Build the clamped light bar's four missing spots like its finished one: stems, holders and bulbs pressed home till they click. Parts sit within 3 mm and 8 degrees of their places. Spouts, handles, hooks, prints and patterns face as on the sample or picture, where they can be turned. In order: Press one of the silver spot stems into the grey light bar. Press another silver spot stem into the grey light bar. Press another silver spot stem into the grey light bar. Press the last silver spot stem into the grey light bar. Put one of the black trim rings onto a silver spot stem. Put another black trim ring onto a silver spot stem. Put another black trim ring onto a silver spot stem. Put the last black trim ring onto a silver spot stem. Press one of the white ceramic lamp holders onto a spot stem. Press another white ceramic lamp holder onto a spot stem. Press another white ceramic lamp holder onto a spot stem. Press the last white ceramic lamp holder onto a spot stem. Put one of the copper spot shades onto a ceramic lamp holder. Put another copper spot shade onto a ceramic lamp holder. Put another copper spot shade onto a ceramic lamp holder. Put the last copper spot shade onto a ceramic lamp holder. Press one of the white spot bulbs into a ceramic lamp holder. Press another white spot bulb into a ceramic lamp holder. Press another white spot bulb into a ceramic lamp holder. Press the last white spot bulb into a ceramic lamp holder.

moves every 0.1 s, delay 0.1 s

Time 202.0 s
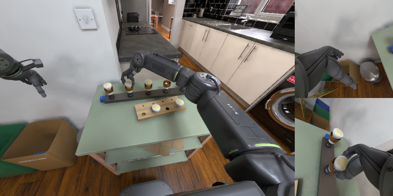C544 R471593376500600500410500544048t513509604i520569605m504569605r491535547l482535543e548556318 L388568333500600500560500420081t513510603i518411604m503410605r489410602l476412586e376528242 E491544

Ri500502500m501502500l501498504
R501494499r500500502
R501487499r500500502l501499503
R507478494
R517473486500501500500r500500502
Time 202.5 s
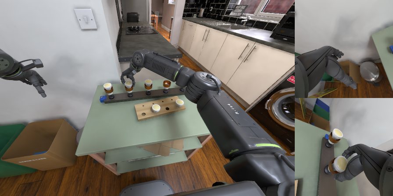C544 R471591376500600500410500544058t513504604i520575605m505574605r492534552l482533548e548555318 L388568333500600500560500420081t513510603i518411604m503410605r489410602l476412586e376528242 E491544

R530474475r500500502l500500501e543488498
R542479465500502500500e558489495
R550487458500503500500
R554495455500503500500
R556504454499503500500t500501500
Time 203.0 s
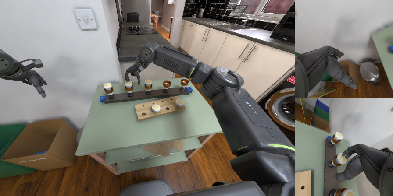C544 R482583367500600501411500546058t513504604i520575605m505574605r492534555l482533550e565551317 L388568333500600500560500420081t513510603i518411604m503410605r489410602l476412586e376528242 E491544

R555511454499503500500
R553520455499503500500
R551528457499503500500
R544535463
R534540471499502500500
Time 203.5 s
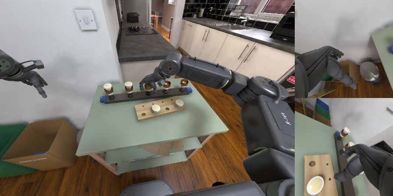C544 R503588349500600501414499550057t513504604i520575605m505574605r492534555l482533550e591555307 L388569333500600500560500420081t513510603i518411604m503410605r489410602l476412586e376528242 E491544

R522539481e522514482
R513534489e511509490
R506524494e506505495
Re501503499
hold
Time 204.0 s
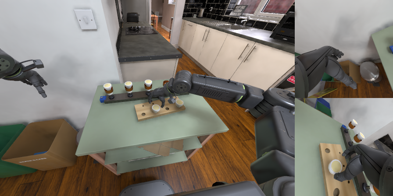C544 R512602341500600501415499552057t513504604i520575605m505574605r492534555l482533550e601559299 L388568334500600500560500420081t513510603i518411604m503410605r489410602l476412586e376528243 E491544

R501501499
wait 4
R500500499
hold
hold
R499506499t500503500i500498500m500499500
R499512499t500509500i499496500m500496500r500500499l500500499
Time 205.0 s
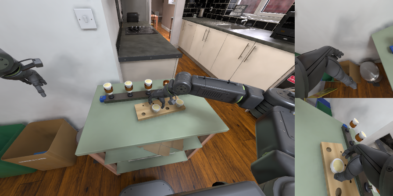C544 R513603341500600500415499552057t513504604i520575605m505574605r492534555l482533550e601559299 L388567334500600500560500420081t513510603i518411604m503410605r489410602l476412586e376528243 E491544

R499515499t500503500i500498500m500499500r500500501l501500500
R500513499500500500500t500499500m500499500r500500501
R501508499t500496500l500500501
R501504499
hold
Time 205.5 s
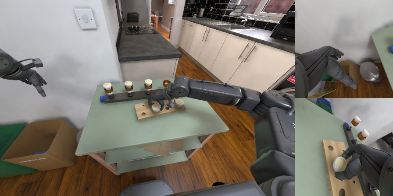C544 R512607341500600500415500552052t513507604i520572605m505572605r492534556l482533550e601561299 L388567334500600500560500420081t513510603i518411604m503410605r489410602l476412586e376528243 E491544

hold
hold
Rt500506500i500495500m500495500
hold
Ri500495500
Rt500504500i500495500m500496500
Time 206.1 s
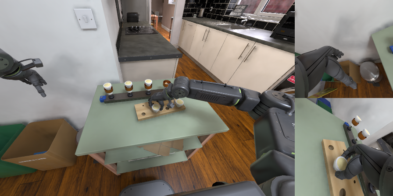C544 R512608341500600500415500552044t513511604i520568605m505568605r492534556l482533551e601562299 L388567334500600500560500420081t513510603i518411604m503410605r489410602l476412586e376528243 E491544

Rt499500500i500495500m500496500
Rt500499500i500501500m500496500
Rt500506500i499498500m500499500l500500499
Rt502519497i499493499m500495499r500500498l501500498
Rt503530493i499486498m500489497
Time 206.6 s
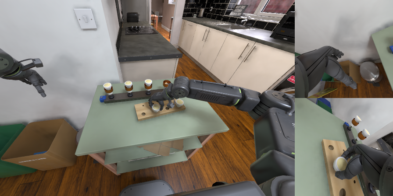C544 R512608341500600500415500552042t512511605i520566605m505566605r492534556l482533550e601562299 L388567334500600500560500420081t513510603i518411604m503410605r489410602l476412586e376528243 E491544

Rt503530492i499485497m500487496r500500497l501500498
R500496499t502530491i498482496m500485495l501500498
R500491499r500500498
R501480500r500500498l500500498
R502469503t503530491r500500498l500500498
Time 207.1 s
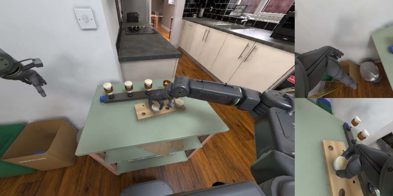C544 R512606341500600500415500552039t512514604i520565605m505565605r492534552l483533547e601561299 L388567334500600500560500420081t513510603i518411604m503410605r489410602l476412586e376528243 E491544

R506458511
R511450523r500500498l500500498
R517450535
R522455546
R525465554r500501498l500501499
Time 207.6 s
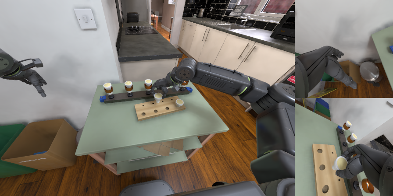C544 R516589349500600500415500552039t513514604i520565605m505565605r492534549l482533544e601556300 L388567334500600500560500420081t513510603i518411604m503410605r489410602l476412586e376528243 E491544

R528474559500500500500e482489513
R529483562
R530491564
R528499560
R525508552
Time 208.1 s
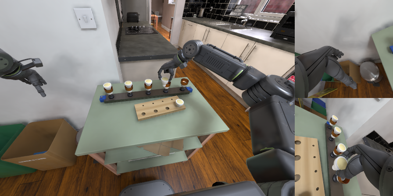C544 R527580373499600499414500552039t513514604i520565605m505565605r492535548l482534543e594552305 L388567333500600500560500420081t513510603i518411604m503410605r489410602l476412586e376528242 E491544

R519516538
R511521521
R505520509
hold
hold
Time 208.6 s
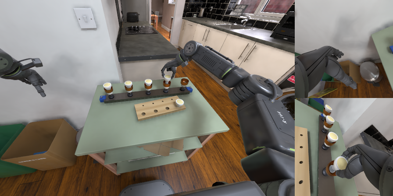C544 R533586385500600500414500552039t513514604i520565605m505565605r492535548l482534543e586554310 L388567333500600500560500420081t513510603i518411604m503410605r489410602l476412586e376528242 E491544

hold
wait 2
R501500498
R501501498
R501503497
R501505498
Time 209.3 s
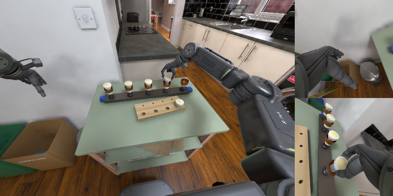C544 R533588385500600500415500552039t513514604i520565605m505565605r492535548l482534543e586555309 L388567333500600500560500420081t513510603i518411604m503410605r489410602l476412586e376528242 E491544

R501506498
R501506499
R501506499
R500506499
R500506499
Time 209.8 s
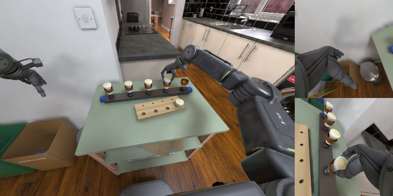C544 R533590385500600500415500552039t513514604i520565605m505565605r492535548l482534543e587556309 L388567333500600500560500420081t513510603i518411604m503410605r489410602l476412586e376528242 E491544

R500506499
R501507499
R501509499
R500510499
R500512499
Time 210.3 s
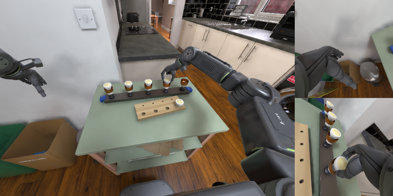C544 R533591386500600500415499552039t512513604i520565605m505565604r492535548l482534543e587557310 L388567334500600500560500420081t513510603i518411604m503410605r489410602l476412586e376528243 E491544

R501513499
R501513500
hold
hold
hold
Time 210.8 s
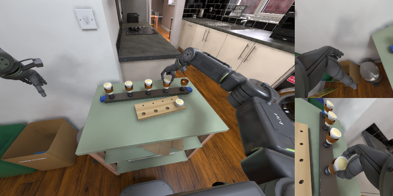C544 R533592386499600501415499552039t512513604i520564605m505564603r492535548l482534543e587558310 L388567334500600500560500420081t513510603i518411604m503410605r489410602l476412586e376528244 E491544

R501505499t502524494i499488498m500490498r500501499l500501500
R501500499t501508499i500496500m500496500r500501500e500496500
R501499499t500499500i500501500m500501500r500499500l500499500
Rt500499500r500499500l500499500
Rt500499500i499502500m500502500
Rt500499500i500502500m500502500
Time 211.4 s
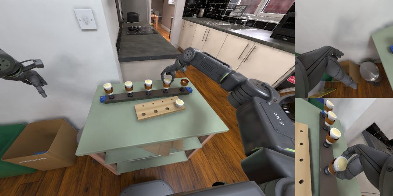C544 R533593385500600500415500552043t512510604i521565605m505566604r492534548l482533543e587557309 L388568334500600500560500420081t513510603i518411604m503410605r489410602l476412586e376528242 E491544

Rt500494500i500506500m500506500r500500501l500500501
R501499499t501493500i500508500m500509501r500500503l500500503
Rt501495500m500507501r500499503
Ri499503500m500502501r500500505l501500504
R501498499t500501500
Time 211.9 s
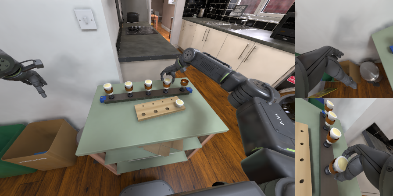C544 R533593385500600500415500552057t512504604i520574605m505575605r492534550l481533546e587557309 L388568333500600500560500420081t513510603i518411604m503410605r489410602l476412586e376528242 E491544

R500492499t500501500r500500503l501500503
R501485497
R506480487r500500502
R512480474
R519486459
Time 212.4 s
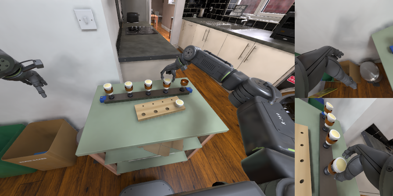C544 R533589384500600500415500552057t513504604i520574605m505574605r492534555l482533549e588556309 L388568333500600500560500420081t513510603i518411604m503410605r489410602l476412586e376528242 E491544

R523492449
R525501444e547500462
R525508443499500500500
R524518445
R522526449
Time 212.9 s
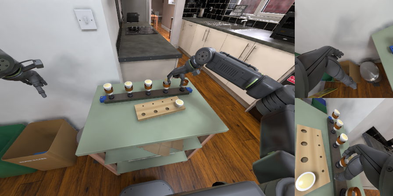C544 R542587366500600501415500552057t513504604i520574605m505574605r492534555l482533550e605555296 L388568333500600500560500420081t513510603i518411604m503410605r489410602l476412586e375528242 E491544

R518533460
R512535473
R506533486
R502526494
R501517497
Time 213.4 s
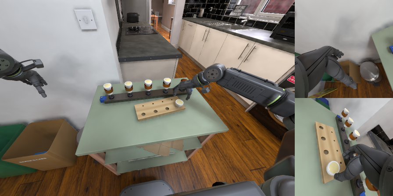C544 R548599351500600500415500552057t513504604i520574605m505574605r492534555l482533550e615558283 L388568334500600500560500420081t513510603i518411604m503410605r489410602l476412586e375528243 E491544

hold
hold
hold
hold
R500506499t500502500i500499500
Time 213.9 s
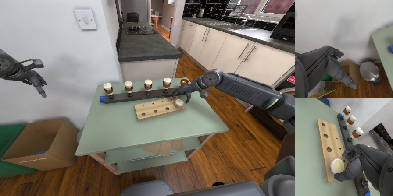C544 R548603351500600500415500552057t513504604i520574605m505574605r492534555l482533550e615559282 L388568334500600500560500420081t513510603i518411604m503410605r489410602l476412586e375528243 E491544

R500512499t500507500i500496500m500497500r499500499
R500515499t500501500i500498500m500499500r499500500
R500514499
Rt500498500
hold
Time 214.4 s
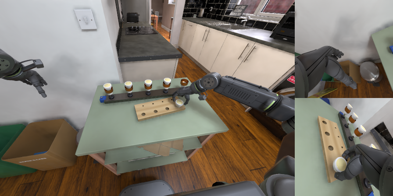C544 R548608351500600500415500552053t513507604i520572605m505573605r491534555l482533550e615561282 L388568334500600500560500420081t513510603i518411604m503410605r489410602l476412586e375528243 E491544

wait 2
Rt500503500i500497500m500497500
Rt500506500i500495500m500495500
Ri500495500
Rt500505500i500495500m500495500
Rt500504500i500495500m500495500
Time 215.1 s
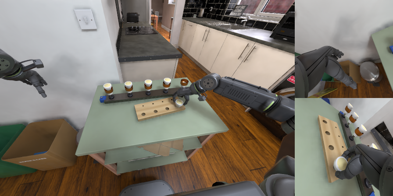C544 R548608351500600500415500552043t513511604i520567605m505568605r491534555l482533550e615561282 L388568334500600500560500420081t513510603i518411604m503410605r489410602l476412586e375528243 E491544

Rt500499500i501500500m500495500
Rt500506500i500498500m500498500
Rt501519497i499493499m500494498r500500498l500500499
Rt502530493i499487498m500489497l500500498
Rt503530492i499486498m500487496r500500497
Rt503530491i498483497m500484495l501500498
R500494499r500500498l501500498
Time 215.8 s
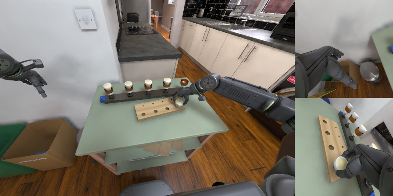C544 R548608351500600500415500552039t513514604i520566605m505566605r491534553l482533548e615561282 L388568334500600500560500420081t513510603i518411604m503410605r489410602l476412586e375528243 E491544

R501488500r500500498
R501476501r500500498l500500498
R502466504500501500500
R505455512500502500500r500500498l500500498
R509450522500503500500e492485514
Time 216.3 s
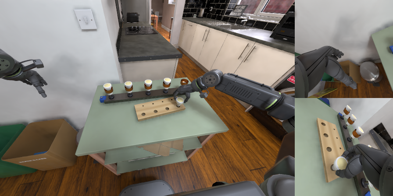C544 R549602351500600500415500552039t513514605i520565605m505566605r492533550l482533545e615560283 L388568334500600500560500420081t513510603i518411604m503410605r489410602l476412586e375528243 E491544

R514452534500504500500
R517458543500505500500r500501499l500501499
R520467550500507500500
R522476555501507500500
R524485558501508500500
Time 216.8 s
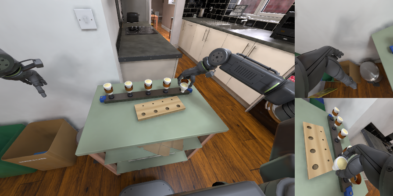C544 R554584365500600499418500557039t513514604i520565605m505566605r492534548l482534544e610554290 L388568334500600500560500420081t513510603i518411604m503410605r489410602l476412586e376528243 E491544

R524493558501508500500r500501499l500501499
R521504551501507499500
R517513541501506499500
R510519526
R506520513r500501499
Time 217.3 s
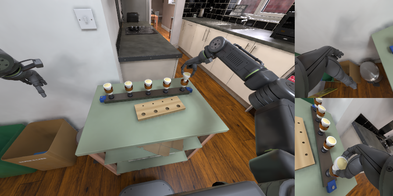C544 R563582387499600499424500565039t513514604i520565605m505566605r492535547l481535543e597553303 L388568333500600500560500420081t513510603i518411604m503410605r489410602l476412586e376528242 E491544

R503516504
hold
R500503499
hold
hold
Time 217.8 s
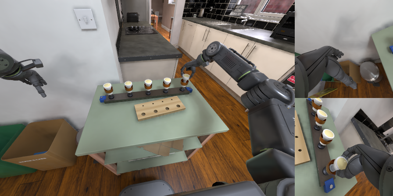C544 R565587390500600500425500566039t513514604i520565605m505566605r492536547l481535542e595555304 L388567333500600500560500420081t513510603i518411604m503410605r489410602l476412586e375528242 E491544

hold
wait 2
R501500498500500501500
R501502498500500502500
R501504498
R500506498
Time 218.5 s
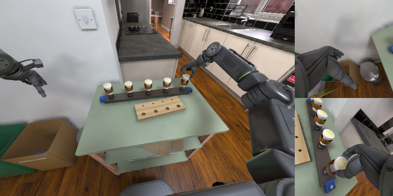C544 R565588390499600500425499566039t513514604i520565605m505566605r492536547l481535542e595555304 L388568333500600500560500420081t513510603i518411604m503410605r489410602l476412586e376528242 E491544

R500506498
R500506498
R500506499
R500506499
R500506499
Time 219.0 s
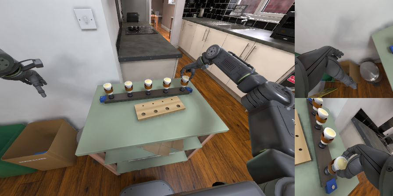C544 R565591390498600500425499566039t513514604i520565605m505566605r492536547l481535542e596557304 L388568333500600500560500420081t513510603i518411604m503410605r489410602l476412586e376528242 E491544

R500506499
R500508499e499501501
R500509499e499500502
R501510499
R501512499
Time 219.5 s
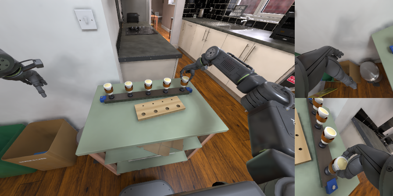C544 R565592390498600500425498566039t512514604i520565605m505565605r492536547l481535542e596557304 L388568334500600500560500420081t513510603i518411604m503410605r489410602l476412586e376528243 E491544

R501513500499500500500
R501513500
hold
hold
hold
R502505499t502524495i499489498m500489498
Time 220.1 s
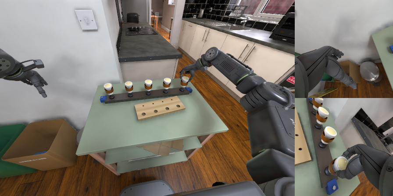C544 R565593391498600501425498566039t512513604i520564605m505565604r492536547l481535542e596557305 L388568334500600500560500420081t513510603i518411604m503410605r489410602l476412586e376528244 E491544

R502500499t501508499i500496500m500496500
R502499499t500499500i500501500m500501500
R501499499t500499500i500501500
Rt500499500i499502500m500502500
Rt500498500i500502500m500502500
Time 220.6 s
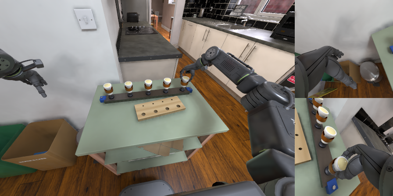C544 R564592390498600500425499566043t512510604i520566605m505566604r492536547l481535542e595557304 L388568334500600500560500420081t513510603i518411604m503410605r489410602l476412586e376528242 E491544

Rt500494500i500505500m500506500r500499501l500500501
Rt500493500i500508500m500509501r500497503
Rt500495500i500506500m501506501r500499505l501498504
Rt500498500m501502500r500499504l501498505
R500496499t500496500i500504500m500503500l500499503
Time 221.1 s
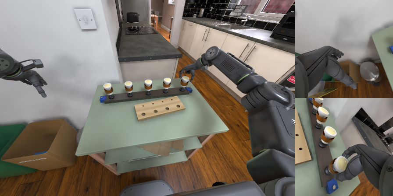C544 R565592390498600500425499566058t512504604i520574605m505575605r492534550l482534545e596557304 L388568333500600500560500420081t513510603i518411604m503410605r489410602l476412586e375528242 E491544

R500489499t500493500i500507500m500507500r500501503l500500503
R500478498r500501503
R501467496
R502459489l500500501
R504457476r500499501
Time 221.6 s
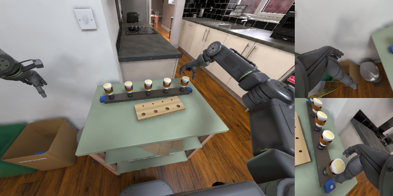C544 R565585389498600500425499566072t512497604i520581606m505581605r492535555l482534549e595555304 L388568333500600500560500420081t513510603i518411604m503410605r489410602l476412586e375528242 E491544

R505462466
R506473460l501499501
R506485462e527496475
R505493468
R504498477
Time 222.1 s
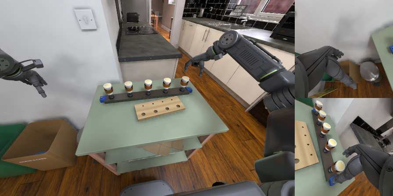C544 R566573377499600500425499566072t512497604i520581605m505582605r492534555l482533550e605551296 L388568333500600500560500420081t513510603i518411604m503410605r489410602l476412586e375528243 E491544

R502499487
hold
hold
hold
hold
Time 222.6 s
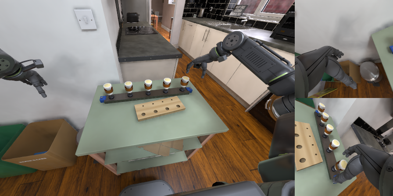C544 R567573373498600500425499566072t512497604i520581605m505582605r492534555l483533550e609551292 L388568334500600500560500420081t513510603i518411604m503410605r489410602l476412586e375528243 E491544

hold
hold
hold
hold
hold
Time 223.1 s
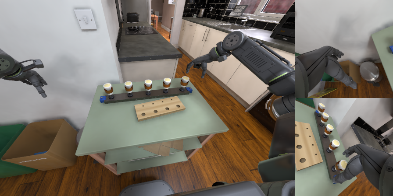C544 R567573373498600500425499566072t512497604i520581605m505582605r492534555l483533550e609551292 L388568333500600500560500420081t513510603i518411604m503410605r489410602l476412586e375528243 E491544

done
